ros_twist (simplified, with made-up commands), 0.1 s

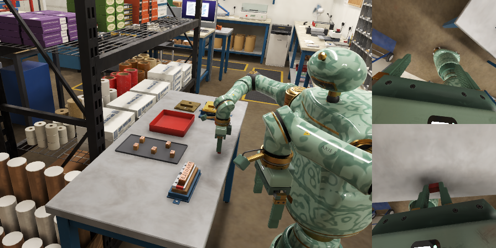R 369 -317 38, 0 1 -100, -22 -98 -1, 25. L 383 304 246, 0 0 -100, 0 -100 0, 110. Base. Camera 637 848 721, -8 -90 -44, -100 7 6

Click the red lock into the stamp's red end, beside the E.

right_twist: {linear: {x: 0.049, y: 0.070, z: 0.149}, angular: {x: 0.01, y: -0.02, z: 0.36}}
right_gripper: {position: 0.000}
left_twist: {linear: {x: 0.000, y: 0.000, z: 0.000}, angular: {x: 0.00, y: 0.00, z: 0.00}}
left_gripper: {position: 0.110}
cmd_vel: {linear: {x: 0.000, y: 0.000}, angular: {z: 0.00}}
